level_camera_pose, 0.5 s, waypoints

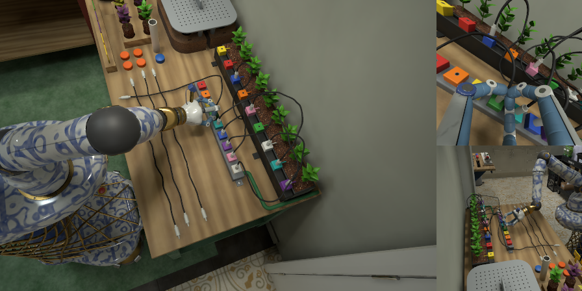R 74 847 538, 81 37 46, 50 1 -87, 1, tips 0 -12 133, 2 2 133, -8 6 132. Base. Camera 929, 9 90 42, 100 -9 0
R519712384581537546550501413001t500500500i500500500m500500500 B500500500

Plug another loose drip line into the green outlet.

R517709383580537546550501413029t500489499i518509499m490505500
